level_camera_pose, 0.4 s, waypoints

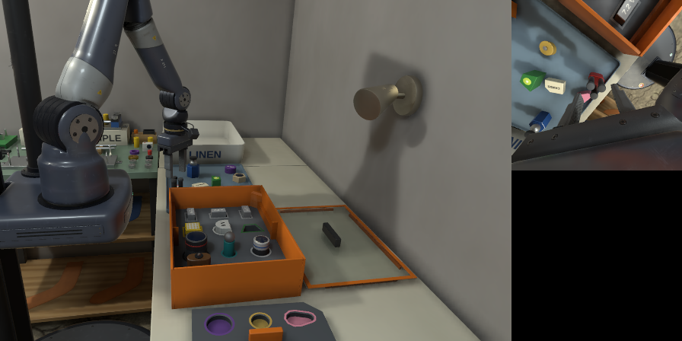R -216 422 1057, 0 100 -1, -43 -1 -90, 54. Base. Camera 533, 2 36 93, 100 -7 0
R446606514500600499457499410054 B500500500

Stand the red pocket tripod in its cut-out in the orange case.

R446622514500600499456499410054
